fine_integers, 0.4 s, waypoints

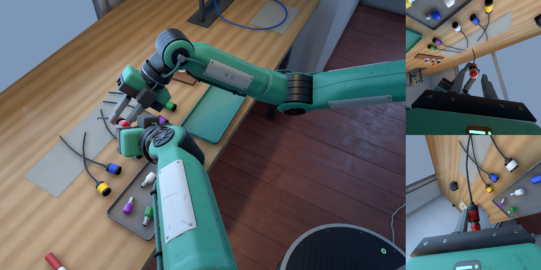R 796 21 1006, 47 58 -66, -65 -27 -71, 25. L 746 56 1035, 74 -44 -51, 65 66 37, 40. Camera 457 411 1578, 20 -57 -80, -95 -33 0
79589,2067,100553,-20057,11240,-1736,2462,74646,5579,103547,9985,18575,-564,3958

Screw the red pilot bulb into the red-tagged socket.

79631,1301,100360,-21366,10154,-2229,1347,70021,9925,106809,9985,18587,-571,3958
